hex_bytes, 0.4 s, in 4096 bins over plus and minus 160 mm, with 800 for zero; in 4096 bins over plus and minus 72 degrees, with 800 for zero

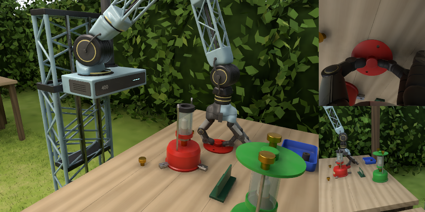R 235 418 796, -1 100 0, 95 1 -31, 28, tips 0 -27 158, 30 121 160, 0 24 160, -30 125 157. Camera 426, 0 31 95, 100 0 0

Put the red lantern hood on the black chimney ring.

800800800800800800F038008DF78F8007598938006BF735800769871
